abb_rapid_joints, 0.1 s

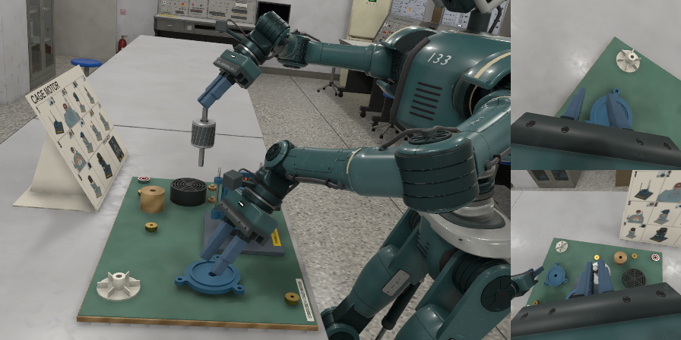R joints 85 37 -74 110 -122 77 51, 545 -80 300, 62 24 -74, 37 -93 1, 9. L joints 80 45 -104 109 -141 76 100, 518 224 95, 54 22 -81, 38 -93 0, 39. Torso joints 427. Base. Camera 571 962 540, -13 -93 -35, -99 10 11
T_ROB_R: MoveAbsJ [84.9,37.3,-74.1,110.4,-122.1,76.6,50.8], vmax, fine, tool0;
T_ROB_R: g_MoveTo 9.0;
T_ROB_L: MoveAbsJ [79.9,45.0,-103.7,109.5,-141.0,76.1,99.6], vmax, fine, tool0;
T_ROB_L: g_MoveTo 38.6;
Set_torso [427.4];
Set_base [0.0,0.0,0.0];

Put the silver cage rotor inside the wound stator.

T_ROB_R: MoveAbsJ [86.3,35.1,-73.3,118.4,-122.4,83.0,59.0], vmax, fine, tool0;
T_ROB_R: g_MoveTo 0.3;
T_ROB_L: MoveAbsJ [79.9,45.1,-103.8,109.6,-141.1,76.1,99.7], vmax, fine, tool0;
Set_base [0.0,0.1,0.0];
